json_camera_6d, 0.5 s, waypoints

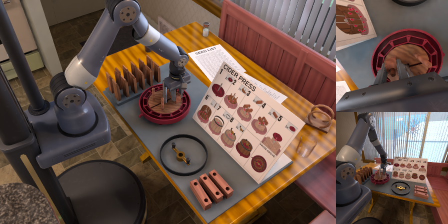R 41 -71 1444, 0 68 73, -83 41 -37, 27. Base. Camera 1862, 0 -68 -73
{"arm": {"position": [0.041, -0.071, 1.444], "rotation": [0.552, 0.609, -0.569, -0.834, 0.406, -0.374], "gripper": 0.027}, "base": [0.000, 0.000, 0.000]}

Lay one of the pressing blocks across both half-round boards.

{"arm": {"position": [0.041, -0.060, 1.456], "rotation": [0.552, 0.610, -0.568, -0.834, 0.407, -0.373], "gripper": 0.017}, "base": [0.000, 0.000, 0.000]}
